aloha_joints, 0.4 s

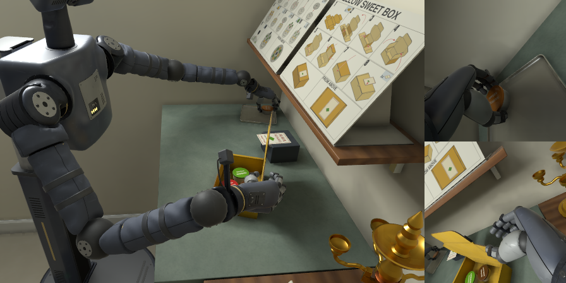R joints 31 21 6 93 73 -71 36, 626 -195 224, 7 95 -31, 100 -8 -1, 24, tips 15 27 125, 21 66 125, 4 66 125, -12 67 121, -28 69 109. L joints 52 49 -44 45 50 -34 -3, 690 602 26, 17 28 -95, -97 -10 -20, 52, tips 15 -13 124, 21 -79 126, 4 -81 125, -13 -77 121, -27 -79 109. Torso joints 722. Base. Camera 546 -841 717, -7 85 -53, 99 11 4
[0.911, 0.858, -0.761, 0.781, 0.874, -0.596, -0.060, 0.54, 0.015, -0.013, 0.124, 0.021, -0.079, 0.126, 0.004, -0.081, 0.125, -0.013, -0.077, 0.121, -0.027, -0.079, 0.109, 0.538, 0.364, 0.100, 1.618, 1.266, -1.231, 0.627, 0.25, 0.015, 0.027, 0.125, 0.021, 0.066, 0.125, 0.004, 0.066, 0.125, -0.012, 0.067, 0.121, -0.028, 0.069, 0.109, 0.722, 0.000, 0.000, 0.000]

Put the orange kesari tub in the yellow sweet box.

[0.919, 0.887, -0.754, 0.839, 0.861, -0.640, -0.033, 0.36, 0.016, -0.024, 0.123, 0.020, -0.074, 0.125, 0.004, -0.075, 0.124, -0.013, -0.074, 0.121, -0.027, -0.077, 0.109, 0.537, 0.365, 0.101, 1.620, 1.267, -1.231, 0.628, 0.25, 0.015, 0.027, 0.125, 0.021, 0.067, 0.126, 0.004, 0.066, 0.125, -0.012, 0.067, 0.121, -0.028, 0.070, 0.109, 0.722, 0.000, 0.000, 0.000]
